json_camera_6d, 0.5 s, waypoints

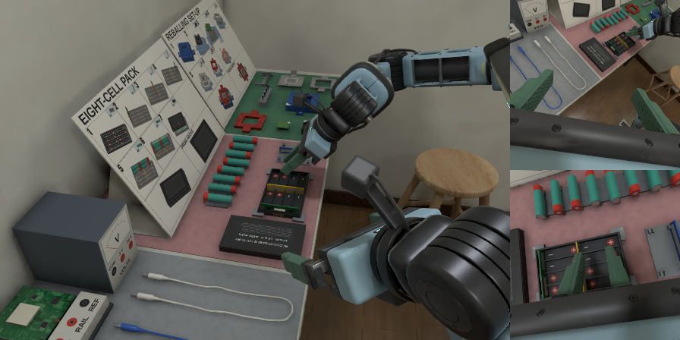R 75 -13 1004, -59 57 58, 22 -57 79, 29. L 94 82 506, -29 5 96, 90 -34 29, 110. Base. Camera 634, -2 -81 -58
{"right": {"position": [0.075, -0.013, 1.004], "rotation": [-0.779, -0.590, -0.212, 0.220, -0.574, 0.789], "gripper": 0.029}, "left": {"position": [0.094, 0.082, 0.506], "rotation": [-0.338, -0.940, -0.049, 0.896, -0.338, 0.290], "gripper": 0.110}, "base": [0.000, 0.000, 0.000]}

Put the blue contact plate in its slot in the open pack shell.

{"right": {"position": [0.102, -0.079, 1.098], "rotation": [-0.780, -0.589, -0.211, 0.219, -0.573, 0.790], "gripper": 0.029}, "left": {"position": [0.094, 0.081, 0.507], "rotation": [-0.338, -0.940, -0.048, 0.896, -0.337, 0.290], "gripper": 0.110}, "base": [0.000, 0.000, 0.000]}
